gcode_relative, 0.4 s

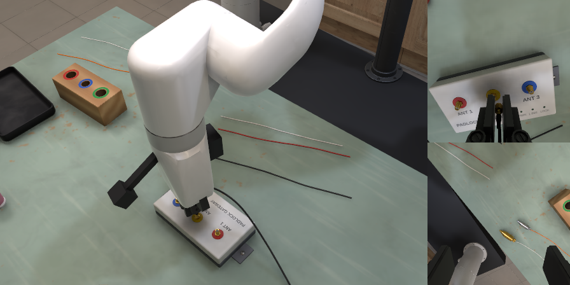R 369 -167 290, -3 17 -99, 84 -53 -12, 89. L 546 83 75, 0 0 -100, -19 -98 0, 7. Camera 751 449 653, -39 -55 -74, -75 65 -9

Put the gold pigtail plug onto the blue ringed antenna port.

T1 G91 G1 X0.0 Y0.1 Z0.0
T2 G91 G1 X2.1 Y-29.4 Z-1.2 A0.0 B0.0 C0.0 S0.0
